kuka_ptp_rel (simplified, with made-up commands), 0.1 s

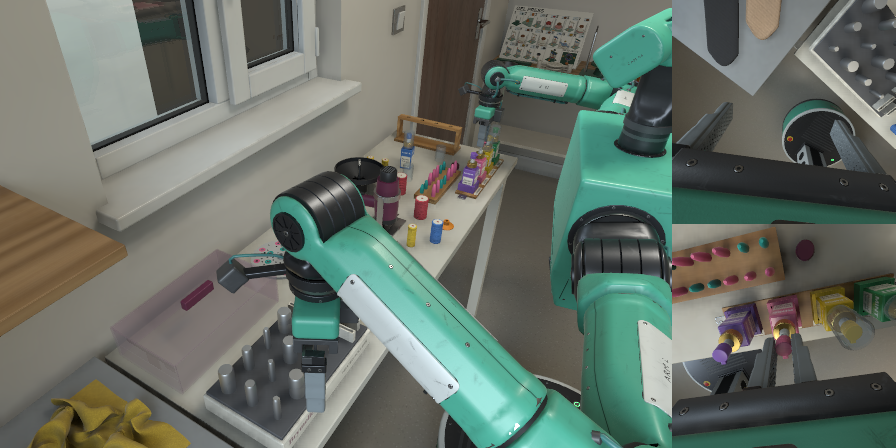R joints 106 104 -97 121 -89 98 -152, 352 -554 140, 1 1 -100, -19 -98 -1, 17. L joints 166 85 -138 105 -78 115 -140, 420 554 315, 1 2 -100, 35 -94 -1, 110. Torso joints 537. Base. Camera 253 912 783, 31 -77 -56, -93 -37 0

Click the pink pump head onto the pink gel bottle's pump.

R: PTP_REL {A1 -0.18, A2 0.07, A3 -0.17, A4 -0.11, A5 -0.16, A6 -0.30, A7 -0.19}
R: GRIP(0.0)
